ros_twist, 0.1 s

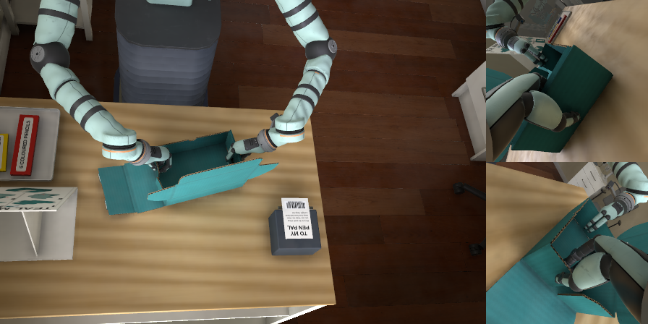R 553 -32 50, 10 1 -100, -25 97 -1, 0, tips 12 33 104, 18 42 104, 1 43 105. L 520 190 26, 16 -13 -98, -9 99 -15, 4, tips 13 -31 104, 18 -48 105, 3 -47 104. Base. Camera 1066 -64 1221, -40 21 -89, 7 98 19

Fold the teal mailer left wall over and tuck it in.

right_twist: {linear: {x: 0.001, y: 0.001, z: 0.011}, angular: {x: 0.00, y: 0.00, z: 0.00}}
right_gripper: {position: 0.000}
right_thumb: {thumb_x: -0.014, thumb_y: -0.106, thumb_z: 0.045}
right_index: {index_x: 0.005, index_y: 0.050, index_z: 0.024}
right_middle: {middle_x: -0.013, middle_y: 0.050, middle_z: 0.025}
left_twist: {linear: {x: 0.000, y: 0.000, z: 0.000}, angular: {x: 0.00, y: 0.00, z: 0.00}}
left_gripper: {position: 0.000}
left_thumb: {thumb_x: 0.000, thumb_y: 0.000, thumb_z: 0.000}
left_index: {index_x: 0.000, index_y: 0.000, index_z: 0.000}
left_middle: {middle_x: 0.000, middle_y: 0.000, middle_z: 0.000}
cmd_vel: {linear: {x: 0.000, y: 0.000}, angular: {z: 0.00}}
